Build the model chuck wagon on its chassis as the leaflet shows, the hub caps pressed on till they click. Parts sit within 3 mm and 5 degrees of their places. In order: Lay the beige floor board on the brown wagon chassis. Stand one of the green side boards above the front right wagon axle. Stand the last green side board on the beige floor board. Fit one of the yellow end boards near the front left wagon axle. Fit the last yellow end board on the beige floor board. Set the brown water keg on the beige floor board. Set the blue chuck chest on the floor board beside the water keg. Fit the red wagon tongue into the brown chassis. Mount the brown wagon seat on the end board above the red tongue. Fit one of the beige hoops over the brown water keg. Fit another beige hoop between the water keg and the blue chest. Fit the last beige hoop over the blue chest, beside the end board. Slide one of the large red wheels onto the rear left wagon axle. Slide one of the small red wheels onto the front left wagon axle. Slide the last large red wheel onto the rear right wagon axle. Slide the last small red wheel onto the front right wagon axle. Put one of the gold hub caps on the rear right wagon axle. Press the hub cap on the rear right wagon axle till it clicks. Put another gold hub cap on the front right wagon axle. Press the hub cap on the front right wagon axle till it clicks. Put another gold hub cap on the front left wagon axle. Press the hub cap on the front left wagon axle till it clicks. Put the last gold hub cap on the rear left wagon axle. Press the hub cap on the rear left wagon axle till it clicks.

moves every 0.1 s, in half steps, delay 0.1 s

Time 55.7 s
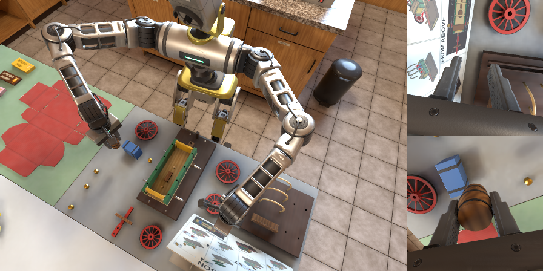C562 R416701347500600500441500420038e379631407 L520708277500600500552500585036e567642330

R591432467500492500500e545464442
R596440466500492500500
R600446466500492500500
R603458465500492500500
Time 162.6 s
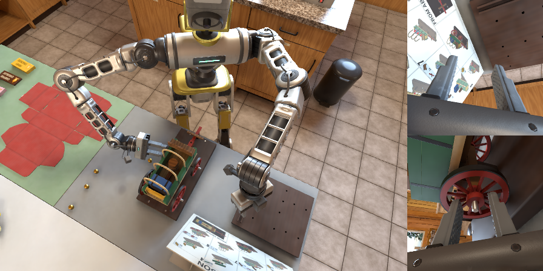C562 R461727350597517485478586455034e376663393 L537685282514596477586500551046e563627358

R483500507502500501500
R463502510501496510500
R441502511502492522500
R421502503504488534500
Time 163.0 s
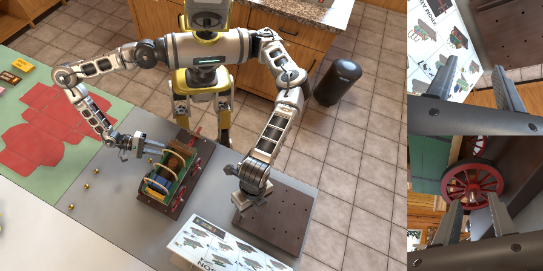C562 R453727352596525488472585455034e375657396 L537685282514596478586500551046e563627358

R407502495505484546512
R398500486503480554500
R394500477501480557500
R393500471500480559500
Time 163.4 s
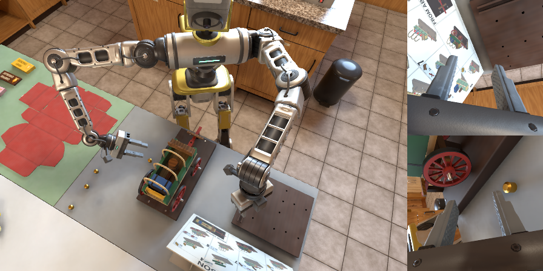C562 R432727349580560501448570451046e373647401 L537685282514596477586500551046e563627358

R391500470497480560500
R388500467495480559500
R388502464493480560500
R388504462489480558500
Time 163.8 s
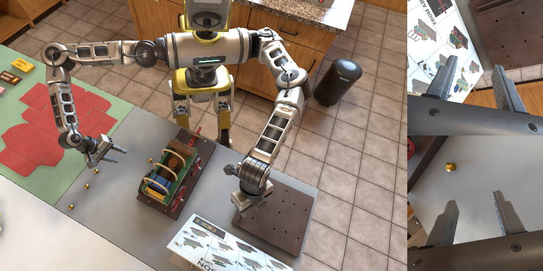C562 R407727341545589508431540439046e373646401 L537685282514596477586500551046e563627358

R393508462487480557500
R405516465488482551500
R420524471488484543500
R449526481491488529500
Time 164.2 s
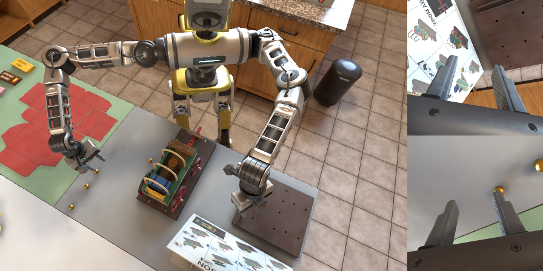C562 R386730333508600502431507428046e374648399 L537685282514596477586500551046e563627358

R475522491496492516500
R493514496498496508500
R500506500
hold
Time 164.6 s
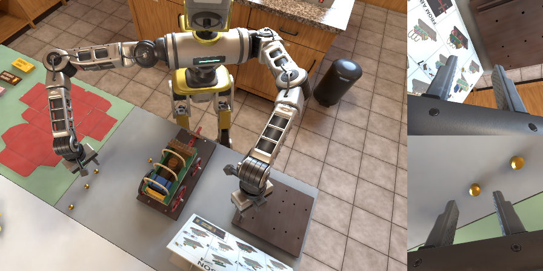C562 R383733332500600499433500426046e374649398 L537685282514596477586500551046e563627358

hold
hold
hold
hold
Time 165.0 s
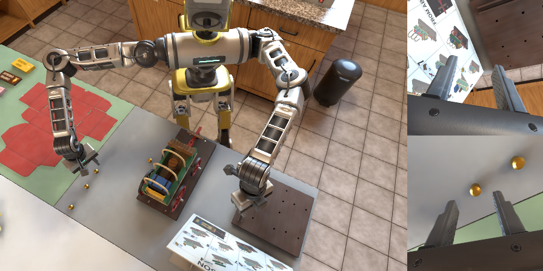C562 R383733332500600500433500426046e374649398 L537685282514596477586500551046e563627358

R500512500
R500526500
R500542500
R500548500
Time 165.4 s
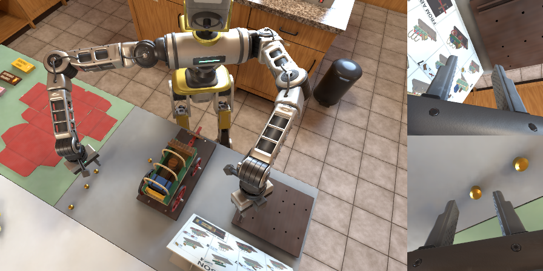C562 R383738332500600500433500425046e374651396 L537685282514596477586500551046e563627358

R500542500
R500530500
R500514500
hold
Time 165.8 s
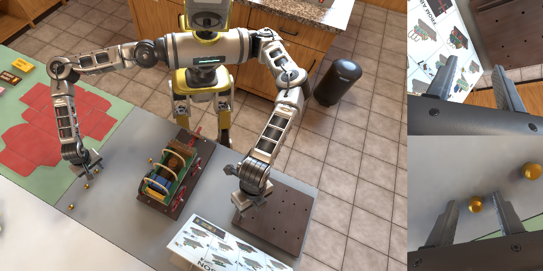C562 R383745332500600500433500425046e375655395 L537685282514596477586500551046e563627358

hold
hold
hold
hold
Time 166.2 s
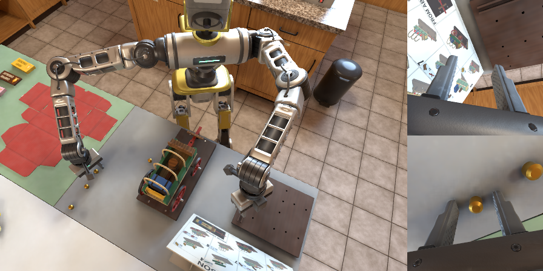C562 R383745332500600500433500425046e375655395 L537685282514596477586500551046e563627358

R500500500500500500462
hold
hold
hold
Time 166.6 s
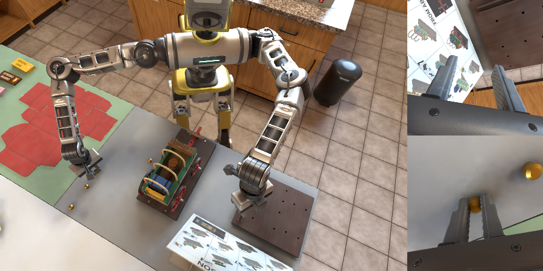C562 R383745332500600500433500425015e375655395 L537685282514596477586500551046e563627358

R500498500
R501492498499500497500
R506484497495500493500
R522474494485496485500
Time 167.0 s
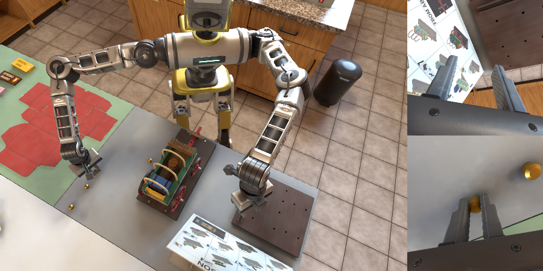C562 R383743332503600498433500426015e374653396 L537685282514596478586500551046e563627358

R538466489476494473500
R556466485469492460500
R571470482464490453500
R577472480460488451500
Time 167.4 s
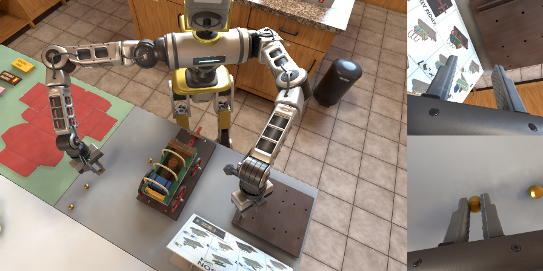C562 R395736329530593478438501421015e373645401 L537685282514596478586500551046e563627358

R577474480460490451500
R574476481465490451500
R574478481467490452500
R576478482466490450500
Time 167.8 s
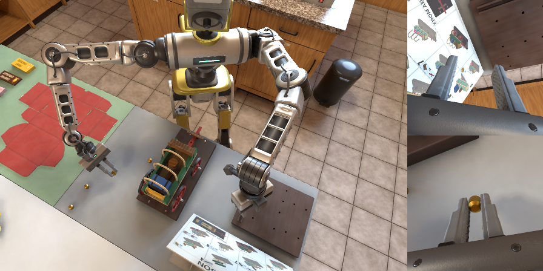C562 R412731325562567459445501417015e373647402 L537685282514596478586500551046e563627358

R576476482465490447500
R574474481466490445500
R572474480466490445500
R567478482471492453500e520558451
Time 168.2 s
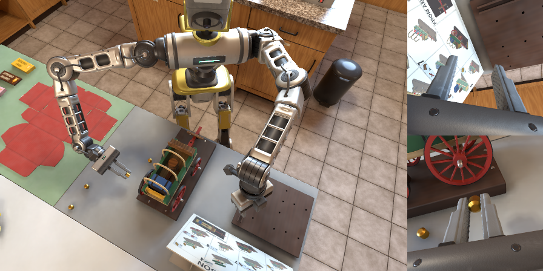C562 R428726321585525454452501412015e375658394 L537685282514596477586500551046e563627358

R558484481476494460500
R543488484485496474500
R527496492493498487500
R512496495497498494500
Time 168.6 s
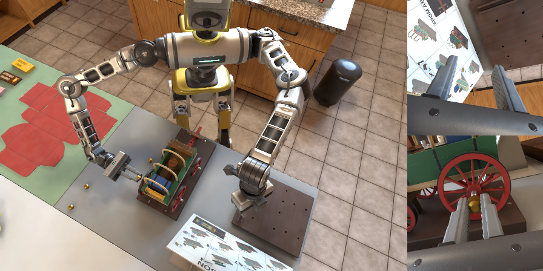C562 R438723318589500455455500411015e379667387 L537685282514596477586500551046e563627358

hold
hold
hold
hold
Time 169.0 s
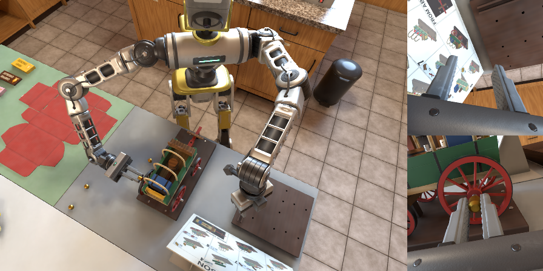C562 R438723318590499455455500410015e379667387 L537685282514596477586500551046e563627358

R502502501
R504502500
R508502498
R507500495
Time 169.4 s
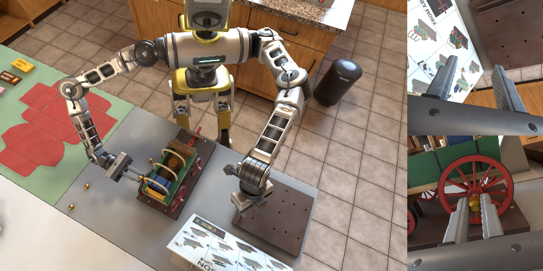C562 R439724318590499455455500410015e380668386 L537685282514596477586500551046e563627358

R507500495
R509500496
R509500496
R509500496
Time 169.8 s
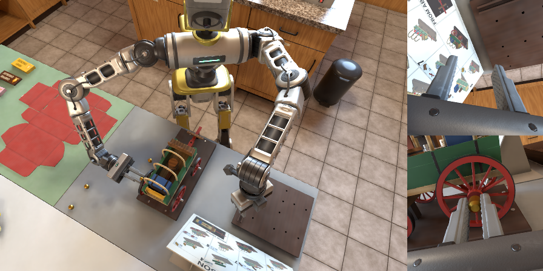C562 R441723317589499455455500410015e380668386 L537685282514596477586500551046e563627358

R506500497
hold
R503500499
hold
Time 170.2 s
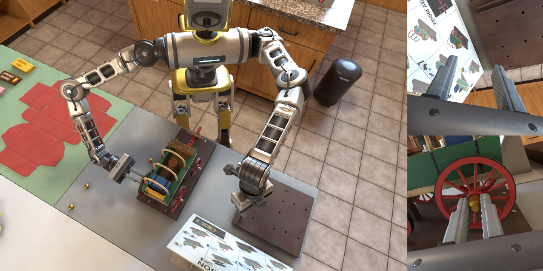C562 R442723317589499455455500411015e380668386 L537685282514596477586500551046e563627358

hold
R510500494
R518500492
R525500488
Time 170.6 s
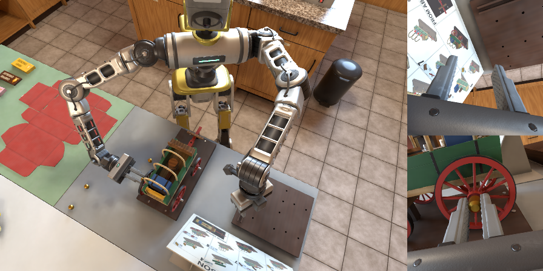C562 R442723316589499455455500411015e380668385 L537684282514596477586500551046e563627358

R528500486
R525498488500500500500
R521498491
hold
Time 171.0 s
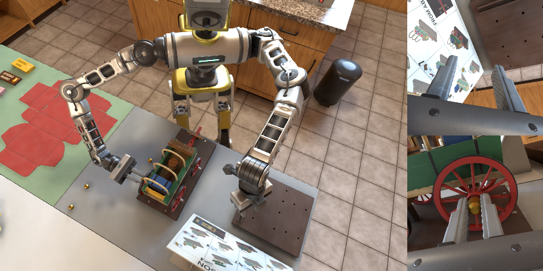C562 R443724316589500455455500411015e380669385 L537684282514596477586500551046e563627358

hold
R512500495500500500500
R503500499500500500511
R502500501
hold
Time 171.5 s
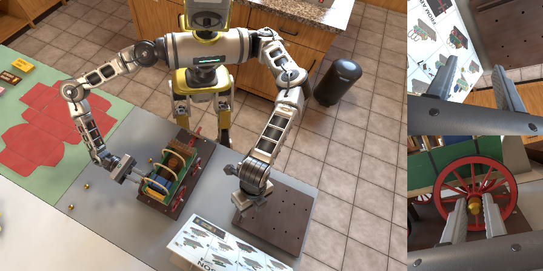C562 R444724316589500455455500411026e380669385 L537685282514596478586500551046e564627358

R497500501 L498500499
R495500502
R486500504
R479500509
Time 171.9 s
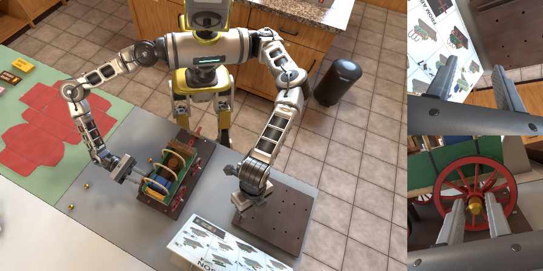C562 R442724316589500455455500411026e380668386 L537685282514596478586500551046e563627358

R477500513 L502500501
R480500512
R487500507
R495500502
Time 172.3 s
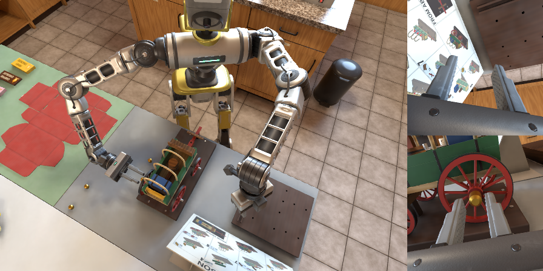C562 R438724319589500455455500411026e379667387 L537685282514596477586500551046e563627358

hold
hold
R500498500500500500473
hold
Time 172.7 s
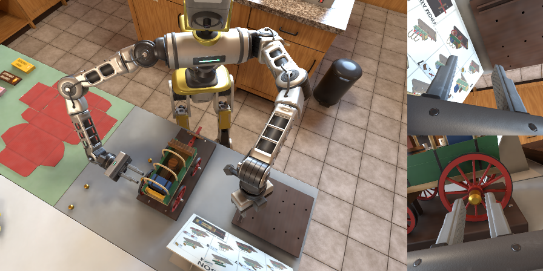C562 R438723319589500455455500411009e379667387 L537685282514596477586500551046e563627358

R500500500
hold
hold
R505500498
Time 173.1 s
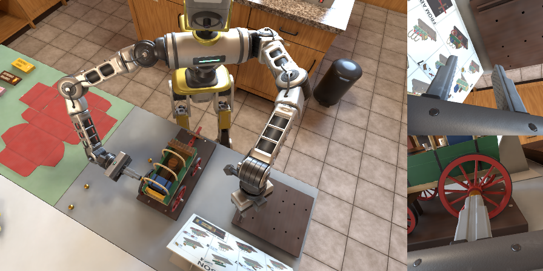C562 R438723319589500455455500411000e379667387 L537685282514596477586500551046e563627358

R509500496
R513500493
R516500491
R523500487 L500500500
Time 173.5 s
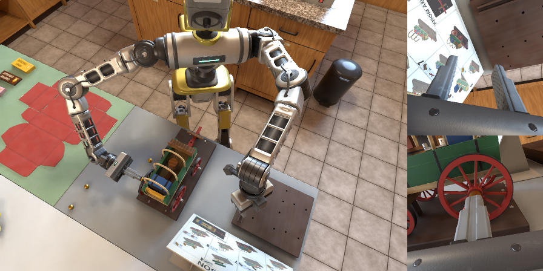C562 R439724318589500455455500411000e379667387 L537684282514596477586500551046e563627358

R528500486
hold
hold
R528500486 L504502497
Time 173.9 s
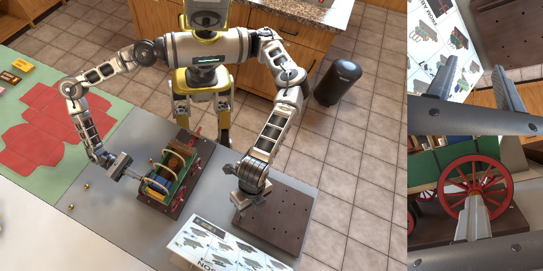C562 R439724318589500455455500411000e379668387 L536684282514596477586500551046e563627358

R527500487
L502504496
hold
R528500486
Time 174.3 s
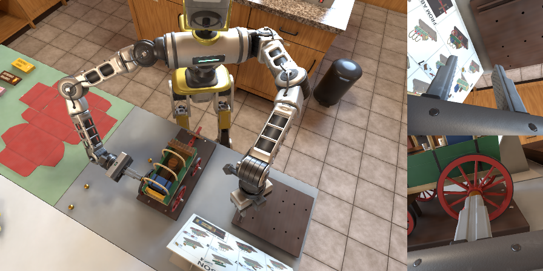C562 R439724318589500455455500411000e379668387 L537684282514596477586500551046e563627358

R525500488
R515500492
R499500497503500506500
R475502505509500516500
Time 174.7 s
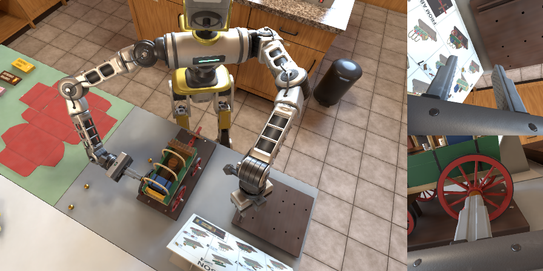C562 R439724318589502455455500411000e379667387 L537685282514596477586500551046e564627358

R447504510516498529500
R425506512522496544500 L497498501
R417508505526496553540
R414506499529498556540
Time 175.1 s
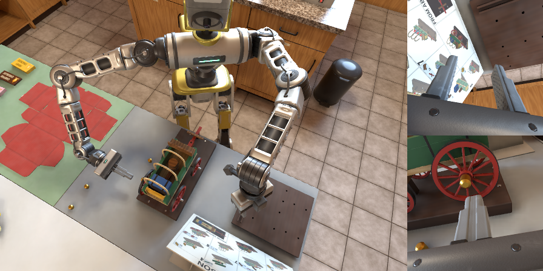C562 R424725320585535460457500410003e375656394 L537685282514596478586500551046e563627358

R414506494528498558540
R413506494528496558512
R411508493529496559500 L502500501
R406508492528498561500
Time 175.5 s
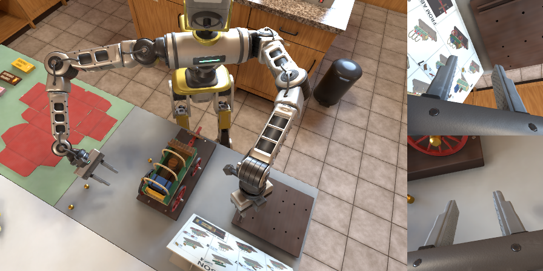C562 R405726318561575473459500409045e374651397 L537685282514596478586500551046e563627358

R406510492528498561500
R405512491528496561500
R411516493525496559500
R423524495523498554500
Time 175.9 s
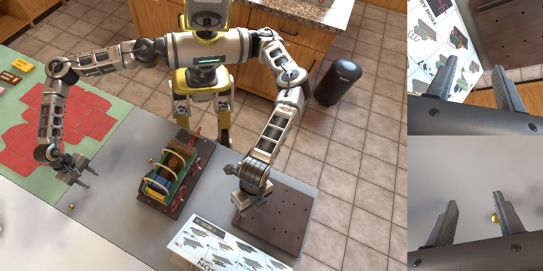C562 R384728316521597491461500408045e376654390 L537685282514596477586500551046e564627358

R446526496519498540500
R470524497512498525500e511506472
R487518502505498512500
R496508503502498505500 L500500500
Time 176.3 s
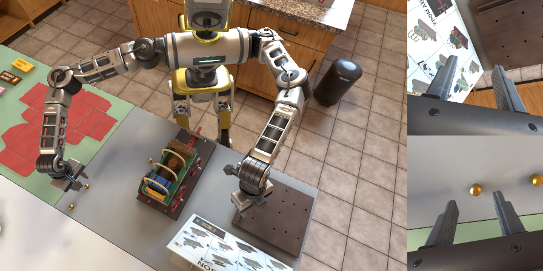C562 R376732315501600500462500407045e378656384 L537685282514596478586500551046e564627358

hold
R500502500500500500500
R500500500
hold
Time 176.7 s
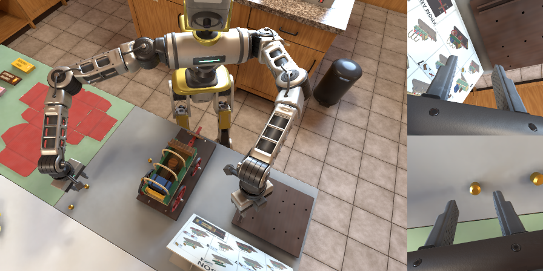C562 R376733315500600500462500407045e378656384 L537685282514596477586500551046e563627358

hold
hold
R500512500
R500526500
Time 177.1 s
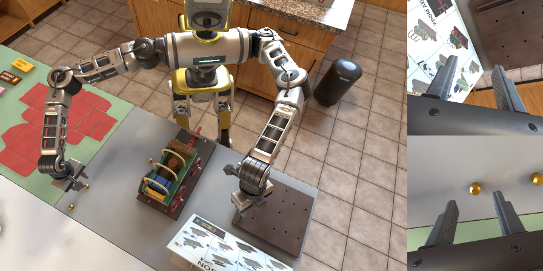C562 R376734315500600500462500407045e378656384 L537685282514596477586500551046e563627358

R502542501
R500550500
R500542500
R500528500
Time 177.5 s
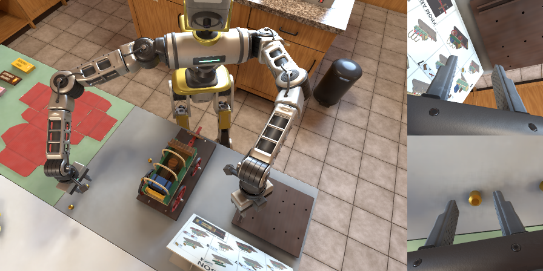C562 R376743315500600500462500407045e380659381 L537685282514596478586500551046e563627358

R500514500
hold
R500500500
hold
